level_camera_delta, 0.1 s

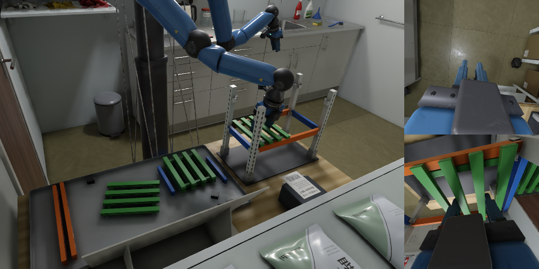R 252 562 899, -12 97 21, -88 0 -48, 58. L 470 486 1684, 34 92 19, 44 2 -90, 22. Base. Camera 730, 3 56 83, 100 -5 0

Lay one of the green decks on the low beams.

R500501500500500500510 L500500500 B500500500
